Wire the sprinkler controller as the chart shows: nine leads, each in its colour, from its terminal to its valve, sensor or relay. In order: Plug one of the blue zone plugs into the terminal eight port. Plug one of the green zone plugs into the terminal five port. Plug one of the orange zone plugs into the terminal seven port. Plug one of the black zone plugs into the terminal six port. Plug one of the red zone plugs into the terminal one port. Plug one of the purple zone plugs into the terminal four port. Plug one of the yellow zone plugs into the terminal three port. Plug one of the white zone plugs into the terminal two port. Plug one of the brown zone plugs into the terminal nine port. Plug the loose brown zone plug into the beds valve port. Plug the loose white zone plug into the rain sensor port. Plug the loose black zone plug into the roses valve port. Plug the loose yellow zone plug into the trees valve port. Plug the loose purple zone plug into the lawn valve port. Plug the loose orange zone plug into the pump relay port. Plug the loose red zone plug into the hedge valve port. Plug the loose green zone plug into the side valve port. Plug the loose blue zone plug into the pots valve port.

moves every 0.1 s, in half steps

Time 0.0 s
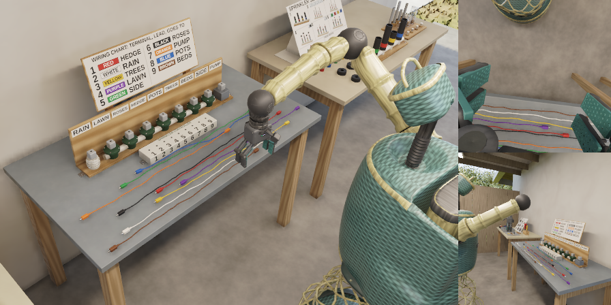C541 R534772558500600500420500440112e621701639

hold
R500496500
R500484500e500484500
R500468498e500466500
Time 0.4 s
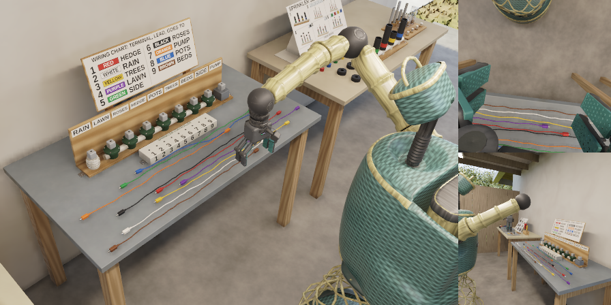C541 R534771558500600500420500440112e621700639

R500454498e500456500
R502446498e502454498
R500450500e502456500
R500456500e500458500
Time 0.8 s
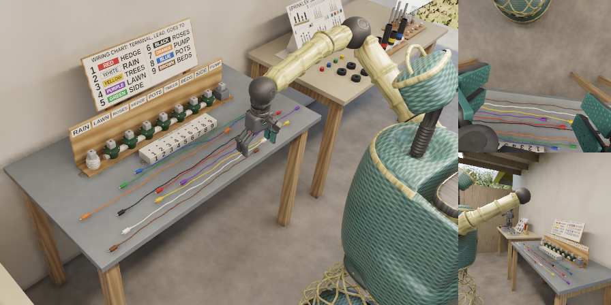C541 R534760558500600500420500440112e621691639

R500462500e500458500
R500460500e500458500
R500458500e500458500
R500458500e500458500
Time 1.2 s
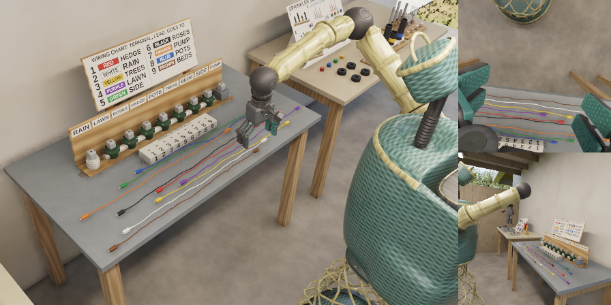C541 R534750558500600500420500440112e621681639

R500462500e498460500
R500472500e496466502
Re496482500
hold
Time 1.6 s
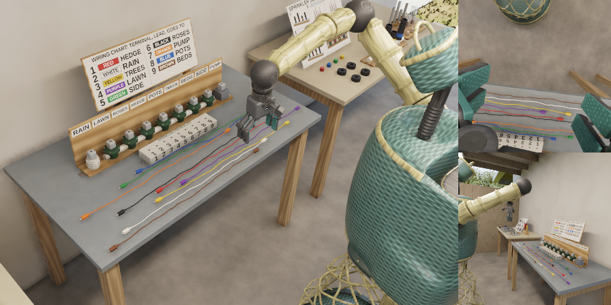C541 R534745558500600500420500440112e621674639

hold
hold
hold
hold
B500500504
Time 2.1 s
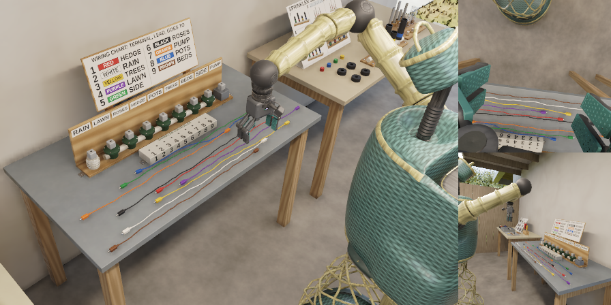C541 R534745558500600500420500440112e621675639

B500500512
B500500521
R498500496 B500500529
B500500537
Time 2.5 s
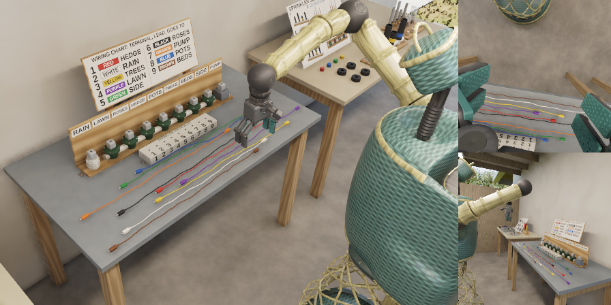C541 R531745551500600500423500436112e613675637

B500500544
R500500498 B500500551
B500500558
B500500565
